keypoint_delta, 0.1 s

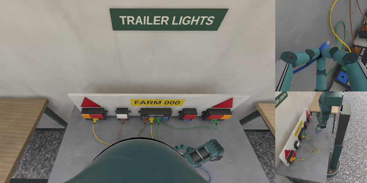R 219 824 142, -66 68 32, -20 -57 79, 7, tips 0 -12 152, 9 5 152, -11 6 153. Base. Camera 900, 0 81 58, 100 0 0

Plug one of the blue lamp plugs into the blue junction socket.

R485503517527490562541496551t500504498i497498498m504496497
